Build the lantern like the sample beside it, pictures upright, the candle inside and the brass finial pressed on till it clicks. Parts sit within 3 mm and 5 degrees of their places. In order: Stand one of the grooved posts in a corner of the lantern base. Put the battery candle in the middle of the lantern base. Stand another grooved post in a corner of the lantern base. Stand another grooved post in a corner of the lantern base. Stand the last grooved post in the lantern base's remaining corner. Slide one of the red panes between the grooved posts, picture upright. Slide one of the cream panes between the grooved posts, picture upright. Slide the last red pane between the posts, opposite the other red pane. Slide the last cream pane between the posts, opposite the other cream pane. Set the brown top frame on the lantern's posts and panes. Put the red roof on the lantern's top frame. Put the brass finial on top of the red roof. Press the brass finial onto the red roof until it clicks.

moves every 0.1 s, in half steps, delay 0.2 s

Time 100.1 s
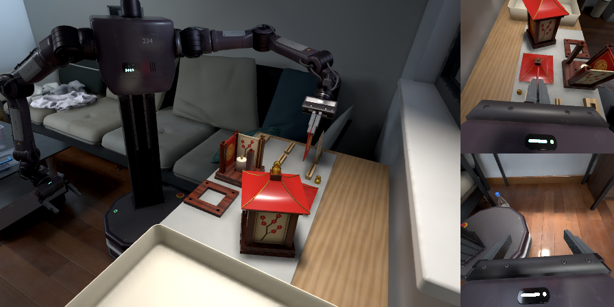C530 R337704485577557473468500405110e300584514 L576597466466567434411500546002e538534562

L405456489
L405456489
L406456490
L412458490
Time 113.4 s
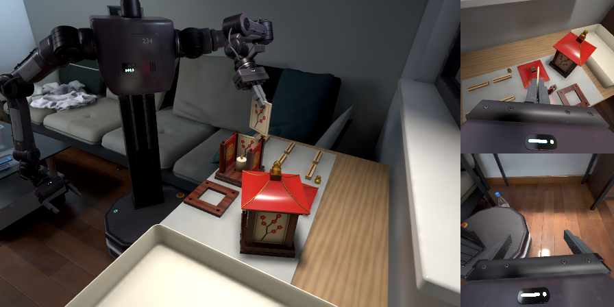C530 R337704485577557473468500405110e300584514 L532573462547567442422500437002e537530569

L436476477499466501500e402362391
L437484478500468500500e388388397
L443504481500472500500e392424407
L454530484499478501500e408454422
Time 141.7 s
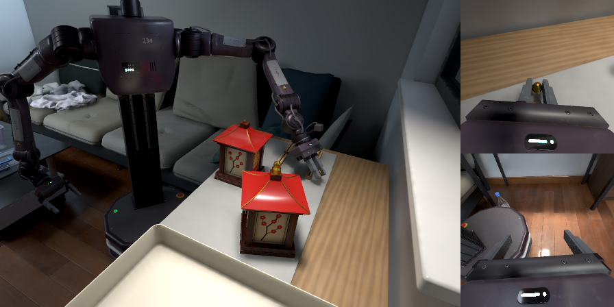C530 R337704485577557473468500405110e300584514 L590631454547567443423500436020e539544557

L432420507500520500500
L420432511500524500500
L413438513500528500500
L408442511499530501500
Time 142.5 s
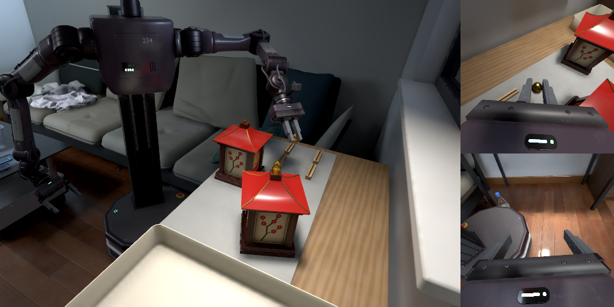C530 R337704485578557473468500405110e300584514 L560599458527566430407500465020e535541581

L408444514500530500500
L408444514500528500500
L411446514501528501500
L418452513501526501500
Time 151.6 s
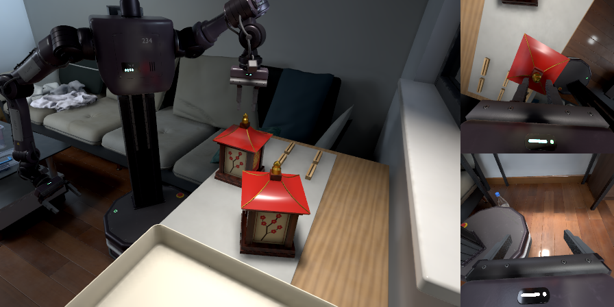C530 R337704485578557474468500405110e300584514 L518577462500600500400500509035e523502536

L501500501501500499465
hold
L500500503
hold
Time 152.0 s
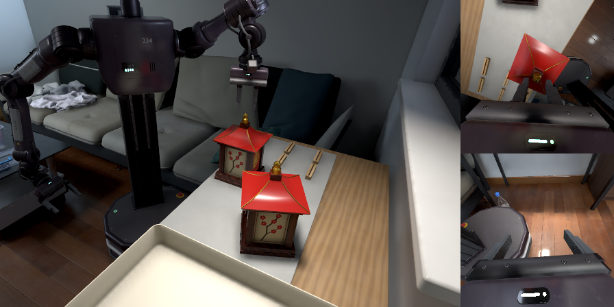C530 R337704485578557473468500405110e300584514 L518577462500600500400500509035e523502535

hold
hold
hold
hold
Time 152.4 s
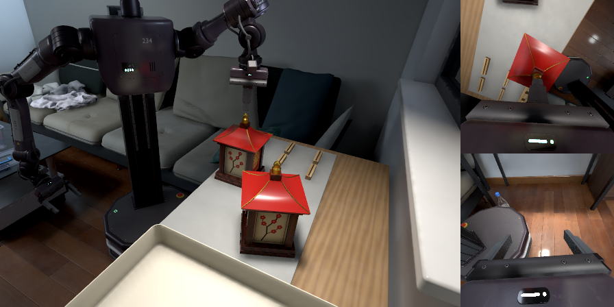C530 R337704485578557473468500405110e300584514 L518577462500600500400500509000e523502535

L500504503
L500514503e501500501
L500520503e500498500
L500518503e499498501
L500516503
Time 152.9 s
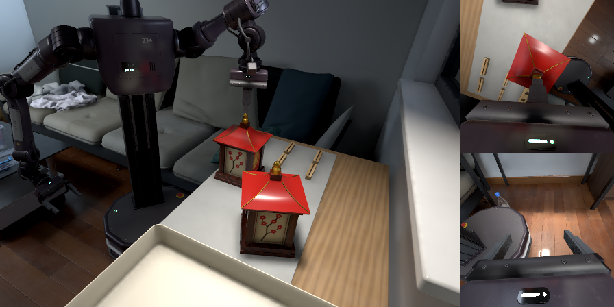C530 R337704485578557473468500405110e300584514 L518579462500600500400500509000e523502535

L500518503
L503526503
L503532503
L501532504
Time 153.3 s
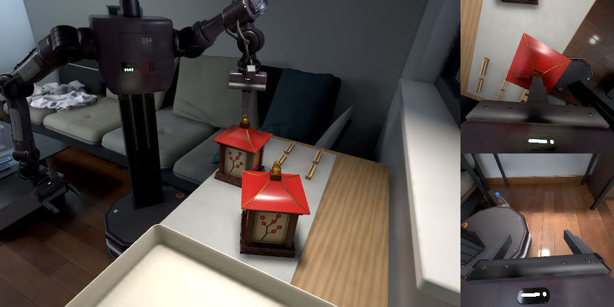C530 R337704485578557473468500405110e300584514 L518580462501600500400501509000e523502535

hold
L503526503
L504514504e497496503
L501500504e490484504
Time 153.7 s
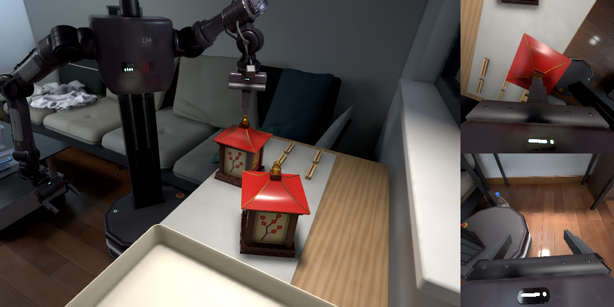C530 R337704485578557473468500405110e300584514 L518580462501600499400501509000e523502535

L500488503e487480504
L500482503499500501535e490484504
hold
hold
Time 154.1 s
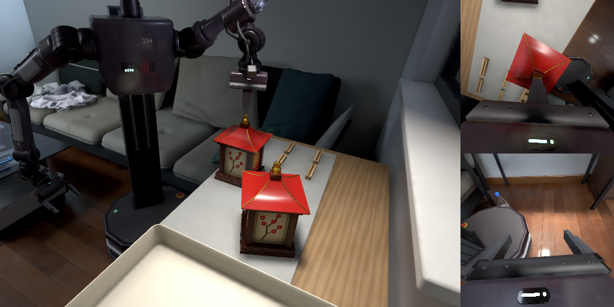C530 R337704485577557474468500405110e300584514 L518580461500600501400500509000e521499535

hold
hold
hold
hold
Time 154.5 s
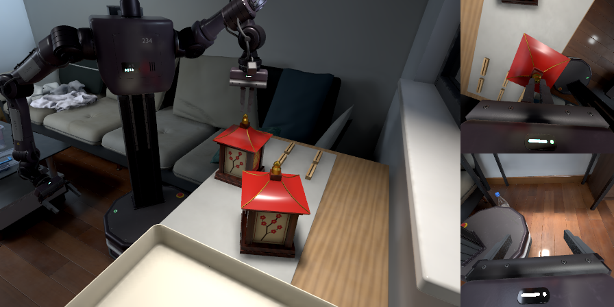C530 R337704485578557473468500405110e300584514 L518578462500600500400500509017e520498536

hold
L500504503
L500514503
L500524503
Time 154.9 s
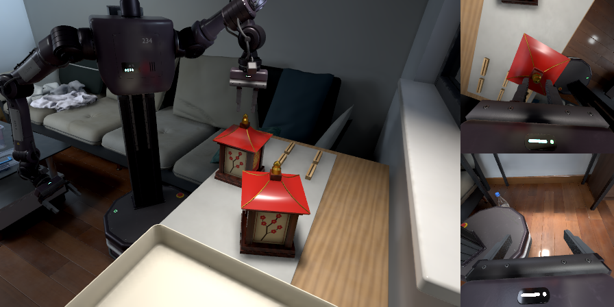C530 R337704485578557473468500405110e300584514 L518578462500600500400500509035e520498536

L503530503
L503528503
L500524503
L500516503
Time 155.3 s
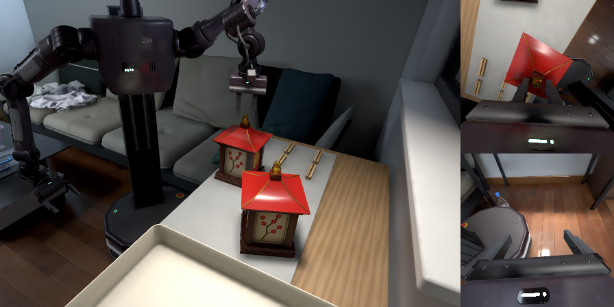C530 R337704485578557473468500405110e300584514 L518584462500600500400500509035e522500536

L500506503
hold
L500500503500500500465
hold
hold
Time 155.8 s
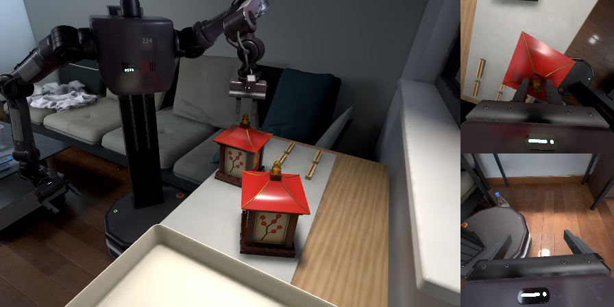C530 R337704485578557473468500405110e300584514 L518586462500600500400500509035e523502535

hold
hold
hold
L500498503
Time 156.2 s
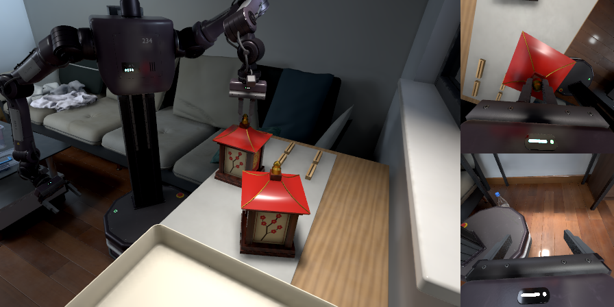C530 R337704485578557473468500405110e300584514 L518587462500600500400500509020e523502535

L500494503
L500488503
hold
hold
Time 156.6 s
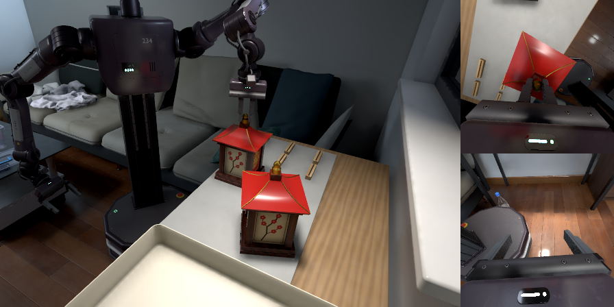C530 R337704485578557473468500405110e300584514 L518586462500600500400500509020e523502535

hold
hold
hold
L500496503
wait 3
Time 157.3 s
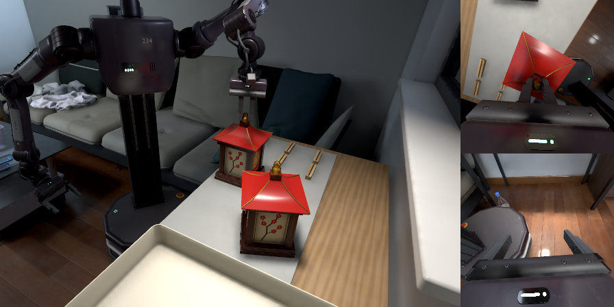C530 R337704485578557473468500405110e300584514 L518585462500600500400500509020e522501536

L501504504
L501510504500500500515
hold
hold
hold
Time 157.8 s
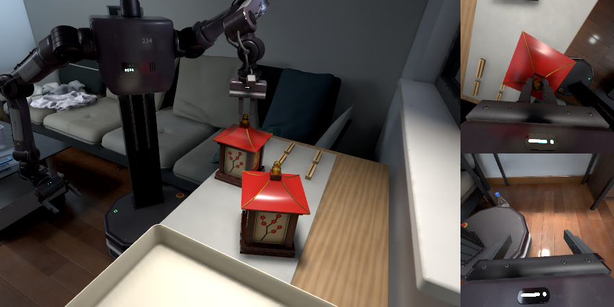C530 R337704485578557473468500405110e300584514 L519587462500600500400500509020e523502536

hold
hold
hold
hold
L500498503
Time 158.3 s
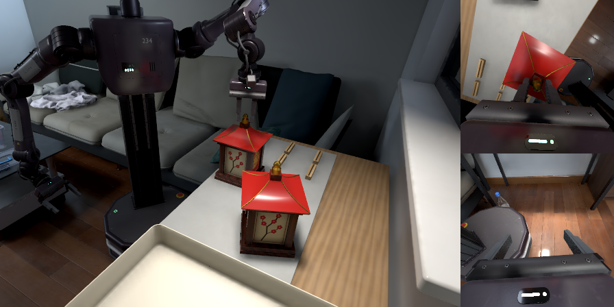C530 R337704485578557473468500405110e300584514 L519587462500600500400500509032e523502536

L500484503
L500466503
L499444501
L499426501e469458503
L500412503e458446504
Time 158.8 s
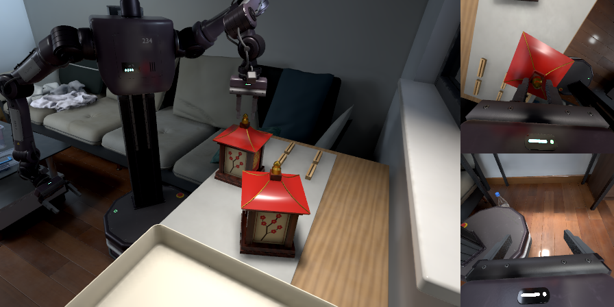C530 R337704485578557473468500405110e300584514 L519583462500600500400500509035e522501536

L500408503e451444502
L500414503e448450499
L501424501e452460495
L501442501e460470495
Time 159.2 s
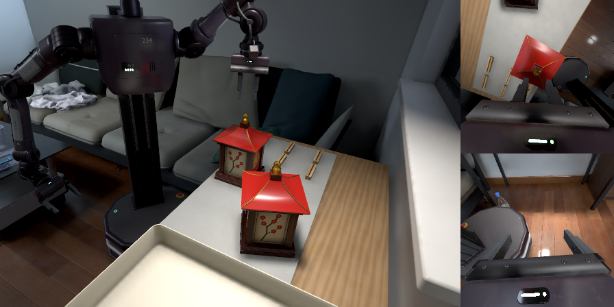C530 R337704485578557473468500405110e300584514 L518565462500600500400500509035e514490537

L500462503e466476498
L501482504e479486499
hold
hold
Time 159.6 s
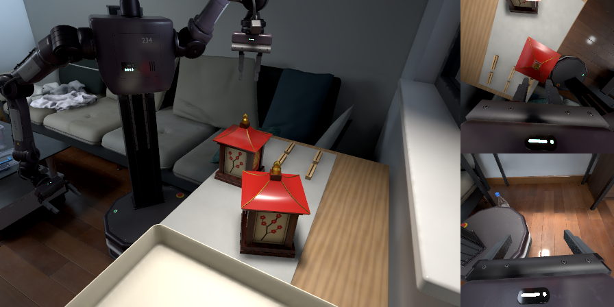C530 R337704485578557473468500405110e300584514 L518553462500600500400500509035e505483537

hold
hold
L500500503
L500502503
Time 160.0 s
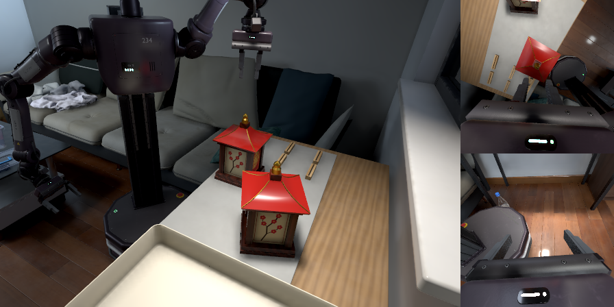C530 R337704485578557474468500405110e300584514 L518551462500600500400500509035e504482537

hold
hold
hold
hold
hold
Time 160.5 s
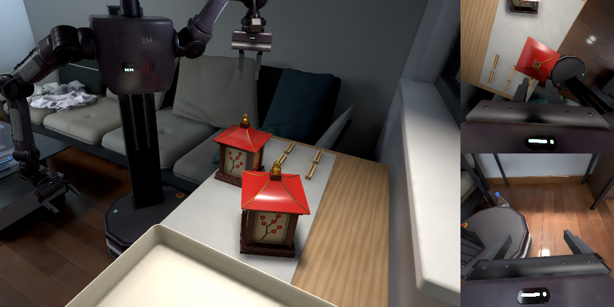C530 R337704485578557474468500405110e300584514 L518552462500600500400500509035e504482537

hold
hold
hold
hold
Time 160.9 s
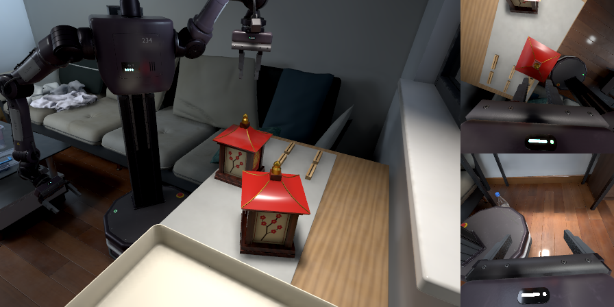C530 R337704485578557473468500405110e300584514 L518552462500600500400500509035e504482537

hold
hold
hold
hold
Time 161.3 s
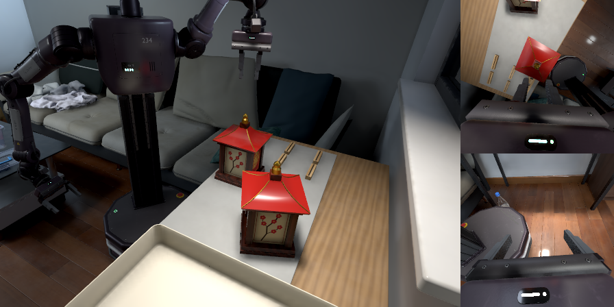C530 R337704485578557473468500405110e300584514 L518552462500600500400500509035e504482537

done
